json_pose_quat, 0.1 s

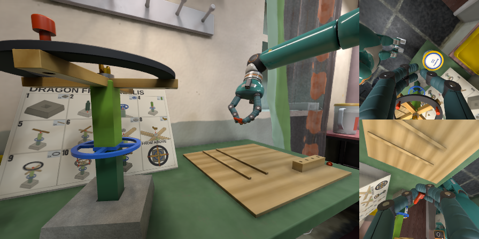R 386 -503 183, -1 50 -86, -98 -19 -10, 1, tips 0 -10 144, 12 1 144, -12 16 147. L 386 154 373, 0 0 -100, 96 28 0, 3, tips 0 11 145, 12 -9 146, -12 -9 146. Base. Head -40 6. Camera 178 -59 230, 76 -64 -10, -64 -76 0
{"right": {"position": [0.386, -0.503, 0.183], "rotation": [0.201, -0.755, 0.602, 0.165], "gripper": 0.001, "thumb": [0.000, -0.010, 0.144], "index": [0.012, 0.001, 0.144], "middle": [-0.012, 0.016, 0.147]}, "left": {"position": [0.386, 0.154, 0.373], "rotation": [0.000, 0.602, 0.798, -0.002], "gripper": 0.003, "thumb": [0.000, 0.011, 0.145], "index": [0.012, -0.009, 0.146], "middle": [-0.012, -0.009, 0.146]}, "base": [0.000, 0.000, 0.000], "head": [-0.700, 0.105]}

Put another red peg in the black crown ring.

{"right": {"position": [0.403, -0.471, 0.204], "rotation": [0.205, -0.643, 0.701, 0.230], "gripper": 0.000, "thumb": [0.000, -0.002, 0.141], "middle": [-0.012, 0.004, 0.143]}, "left": {"middle": [-0.012, -0.010, 0.146]}}
